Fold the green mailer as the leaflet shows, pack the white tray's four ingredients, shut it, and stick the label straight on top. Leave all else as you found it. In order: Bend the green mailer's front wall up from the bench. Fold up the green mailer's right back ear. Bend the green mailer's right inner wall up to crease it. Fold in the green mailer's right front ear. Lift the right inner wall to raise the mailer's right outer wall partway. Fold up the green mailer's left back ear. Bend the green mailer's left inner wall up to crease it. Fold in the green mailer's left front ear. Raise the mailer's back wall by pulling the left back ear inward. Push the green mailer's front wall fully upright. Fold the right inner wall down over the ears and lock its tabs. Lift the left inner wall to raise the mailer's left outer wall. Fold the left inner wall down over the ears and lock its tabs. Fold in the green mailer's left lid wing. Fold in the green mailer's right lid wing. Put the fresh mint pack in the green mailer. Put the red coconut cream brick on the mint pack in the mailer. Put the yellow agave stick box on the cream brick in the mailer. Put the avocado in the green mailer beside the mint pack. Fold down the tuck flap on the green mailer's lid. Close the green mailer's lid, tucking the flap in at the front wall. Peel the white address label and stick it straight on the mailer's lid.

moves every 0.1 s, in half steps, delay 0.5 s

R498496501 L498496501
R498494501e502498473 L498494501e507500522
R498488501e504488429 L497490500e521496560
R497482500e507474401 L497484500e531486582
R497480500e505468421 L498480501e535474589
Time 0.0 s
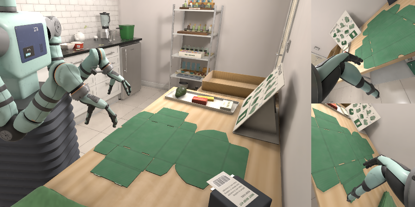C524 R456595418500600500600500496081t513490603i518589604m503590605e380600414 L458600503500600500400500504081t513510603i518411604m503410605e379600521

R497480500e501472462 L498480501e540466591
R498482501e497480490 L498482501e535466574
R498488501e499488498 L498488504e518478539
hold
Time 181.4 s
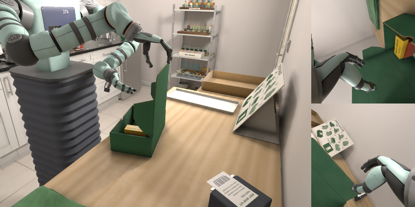C524 R512542435531595493594468485050t513508604i518570605m504571605e412530418 L481580462595526483511521597060t513497605i518425606m504424605e475532546

R494544525500482500500 L543488487509502483500e498476481
R495544509 L544490489e500484490
R498528504 L529494495
L508496501
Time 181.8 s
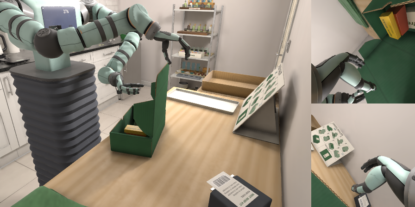C524 R524544448534594496593466489050t513508604i518570605m504571605e420529427 L489576460598492480520494598060t513497605i518425606m504424605e474527540

hold
hold
hold
hold
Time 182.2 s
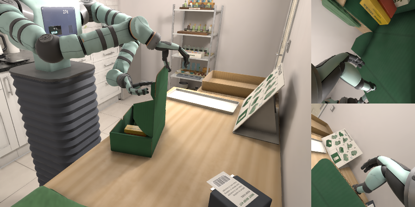C524 R524554453534594499594466499050t513508604i518570605m504571605e419534428 L498574457596482478520486597060t513497605i518425606m504424605e474523538

hold
L497498500
R497498502
hold
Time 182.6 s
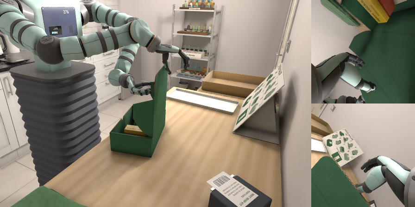C524 R524554453534594499594466499050t513508604i518570605m504571605e419534428 L499574457596482478520486597060t513497605i518425606m504424605e474523538

hold
R435492517t500502500i500498500m500498500 L498496504
R378490531t500506500i500497500 L500496507
R395494525t501510500i500494500m500497500
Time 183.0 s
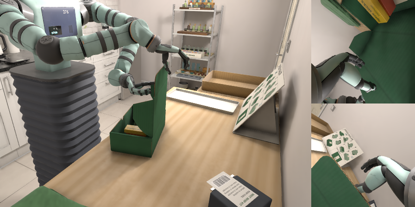C524 R524554453534594500594466499050t513508604i518570605m504571605e419534428 L499574456596483478520486597060t513497605i518425606m504424605e474523538

R438502515501500504500t500499500i500499500m500499500
R461514512500500513500i500501500
R471524512499500518500t500491500 L504500502
R475534510500500523500t500491500 L507506502t500498500i500501500m500501500
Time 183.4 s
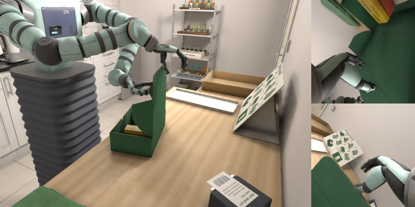C524 R515553455534594499594466499048t513509604i518569605m504570605e411539422 L499574457596483478520486597060t513497605i518425606m504424605e474523538

R476540508501500527500t501491500i500501500 L507514502t500493500i500504500m500502500
R482548506502500529500t501491500 L507522500t500488500i500507500m500504500
R491554505501500527500t501490500 L509526498t501490500i500505500m500502500
R500552503500500526500t501490500 L510528500t501495500i500501500
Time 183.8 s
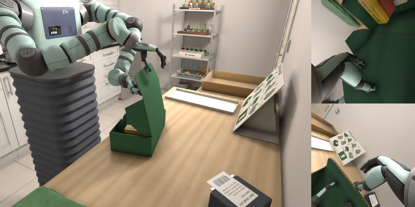C524 R502555458529596499596471499040t512515604i518567605m504568605e407542420 L498574457596483478520486597060t513497605i518425606m504425605e474523538

R506548501500500526500t501490500 L508530501t502500500i500498500m500498501e491532505
R510538500500500523500 L491528505t502503500i500497500e490534507
R510528500501500517500 L467524510t501504500i500497500
R503520500499500508500t499500500 L438518515502500509500t500507500i500495500m500498500
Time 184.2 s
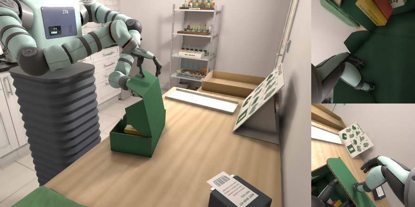C524 R497564460510599500599490498043t512513604i518568605m504568605e409542421 L499578457596482478520487597050t511492605i518430606m503428605e472527538

R496516501t499503500 L420514524504502522500
R493514500t499505501 L425514547504512535500e526482538
R494512502t499506501 L442514575504522548500e544456560
R494508502499500496500t499507501 L457504599501526557500e553438588
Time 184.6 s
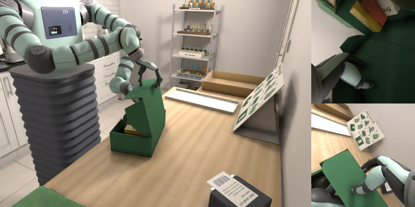C524 R498574460492600500600508498054t514503604i518569605m504568605e414540426 L498585457596482478520486597050t513491605i518429606m503426605e470534539

R492506503500500493500t499507500 L468496613499524561500e548426599
R492506503501500492500t499506500 L488496615500512563500e536426603
R491504502501500492500t499506500 L504498610502500562500e524430603
R488504501500500490500t500502500i500499500m500499500 L515502589507492558500
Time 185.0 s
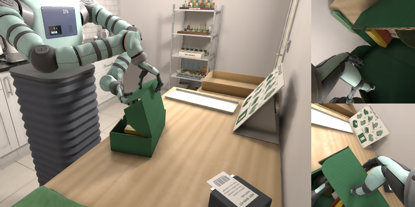C524 R497577459490599500599510498052t514504604i518569605m504568605e413541427 L483589465596503472528488595059t512496605i518424606m503425605e476531547

R488504501498500491500t501505500i500496500m500498500 L523510563506492554500
R490506500500500493500t502505500i500494500m500497500 L531522527492508542500
R490506500501500492500t502506500i500494500 L536532498475526530500e492540552
R490504500501500492500t501504500i500496500 L537538489470532523500
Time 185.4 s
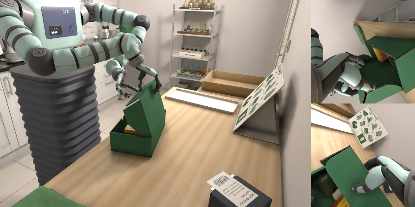C524 R496578460494600500600506498047t512509605i518569605m504568605e410544425 L477591489580544460542505591060t513497605i518424606m503425605e484516569

R491504502500500493500t500503500 L535544490471532522500
R490506503500500493500t500502500i500498500 L525550493479524516500
R488504501500500493500t501501500m500501500 L510550497487516510500
R492502499501500494500i500499500 L500528497
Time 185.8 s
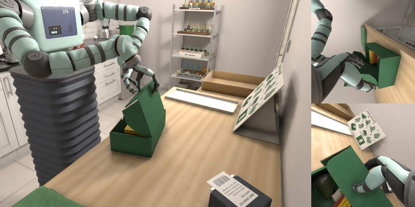C524 R494579460500600500600500498044t512510605i518568605m504566605e407547423 L482595498559568456540522589060t513497605i518424606m503425605e484515583

Rt501501500 L499506498
hold
Rt500501500
hold
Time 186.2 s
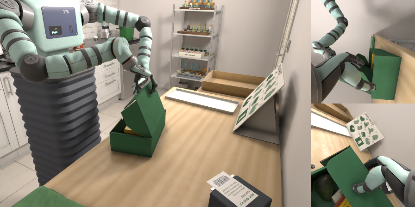C524 R493580461505600500600495498044t511510605i518567605m504566605e404549422 L489606496538565434552544573060t513497605i518424606m503425605e481528582

L497500500
R497502500500500497500 L498510497
R493504500500500493500 L498518497
R484510502499500486500 L499514498
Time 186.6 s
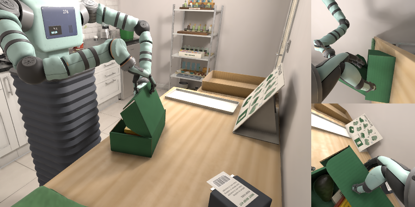C524 R492580461507600500600493498046t512509605i518568606m504567605e404549422 L489609496537564433553545572060t513497605i518424606m503425605e481529581

R475516504499500478500 L497508500
R468524504500500470500t501501500 L497506500i501501500
R465530504500500464500
R464534502499500463500 Li502503500
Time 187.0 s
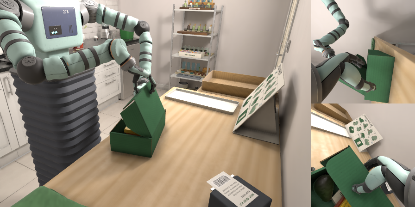C524 R492580461508600500600492498046t512509604i518568606m504567605e403550422 L489611495537564433553545572060t513497605i518424606m503425605e481531580

R467536503499500463500 Li502504500
R470538503501500462500t500501500e423550519
R472538504501500462500e425548527 Li503504500
R477538503499500463500 Li503505500
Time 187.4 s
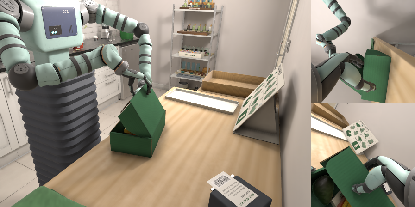C524 R487584462526597500597474498046t512508604i518568606m504567605e391559420 L489612496536564432553546571061t513497605i516422605m503425605e480532580

R480538503499500466500
R484534502498500471500 Li503505501
R488528501497500477500 Li504506501
R493518500
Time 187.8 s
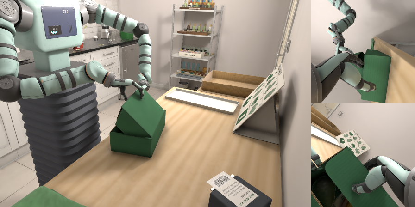C524 R481591463551586500586449498046t513508604i518568606m504567605e374570424 L489612495536564432553546571061t513497605i516422605m503425605e480532580

R497506500499500496500
Li504507501
hold
R499498498501500502500 Lt500498500i502505501m500503500
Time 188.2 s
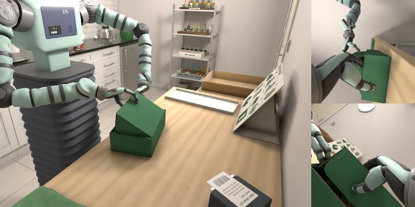C524 R478598463569572499572431498046t513508604i518567606m504567605e362579436 L489612495537564432553546571061t513497605i516423605m503425605e480532579

R485498494501500512500t500501500i500499500 Lt500492500i501503501m500505500
R474498490500500523500t500499500i500501500m500501500 L498502501t500490500i501502501
R474500492500500530500t499499500i500501500m500501500 L497496500t500497500i501501500m500505500
R478502497501500534500t500497500i500501500m500502500 L496488498t500497500i501500500m500505500
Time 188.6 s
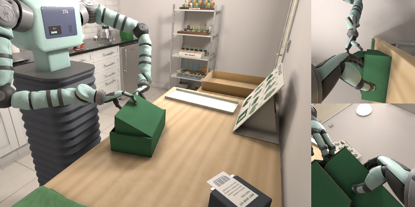C524 R477600464572570499570428499047t513508604i518568606m504567605e361580438 L489612495536564432553546571061t513497605i517423605m503425605e480532580

R478506501500500536500t500496500i500501500m500502500e533466454 L497476500t500498499i501502500m500501499
R478512504500498536500t500494500i500505500m500506500e533470464 L497468500t501485498i500510501m500504499
R481520505500498530500t500497500i500505500m500506500 L498462501t502472493i500520499m501509498
R484528505501500522500i499504500m500505499 L498460501t500501501i500501500m500502501
